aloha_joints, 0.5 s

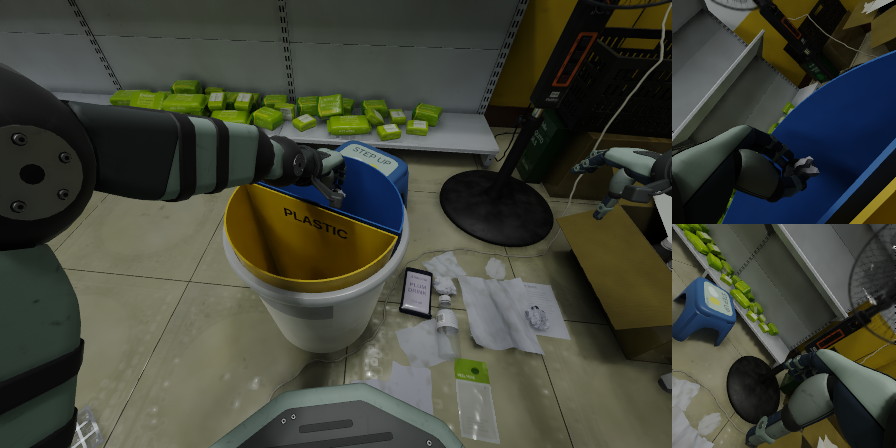R joints 166 88 52 104 80 8 -69, 460 -481 449, 22 -3 -97, 96 -14 23, 81, tips 12 -7 104, 18 87 105, 3 88 106, -10 87 103. L joints 146 -11 20 95 -7 1 -9, 579 -52 394, 21 -14 -97, -81 54 -25, 23, tips 13 -21 106, 18 -58 107, 3 -57 106, -11 -53 104. Torso joints 52. Base. Head -6 48. Camera 130 -10 783, 66 -7 -74, -10 -99 0
[2.553, -0.198, 0.351, 1.653, -0.124, 0.018, -0.149, 0.29, 0.013, -0.021, 0.106, 0.018, -0.058, 0.107, 0.003, -0.057, 0.106, -0.011, -0.053, 0.104, 2.890, 1.530, 0.915, 1.811, 1.395, 0.140, -1.203, 1.00, 0.012, -0.007, 0.104, 0.018, 0.087, 0.105, 0.003, 0.088, 0.106, -0.010, 0.087, 0.103, 0.052, 0.000, 0.000, 0.000, -0.103, 0.836]

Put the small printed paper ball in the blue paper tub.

[2.553, -0.200, 0.346, 1.652, -0.129, 0.018, -0.148, 0.87, 0.013, 0.002, 0.104, 0.017, -0.080, 0.105, 0.003, -0.081, 0.106, -0.010, -0.081, 0.102, 2.522, 1.655, 0.964, 1.728, 1.140, 0.186, -1.403, 1.00, 0.012, -0.008, 0.105, 0.017, 0.086, 0.105, 0.003, 0.087, 0.105, -0.010, 0.087, 0.102, 0.052, 0.000, 0.000, 0.000, -0.105, 0.837]
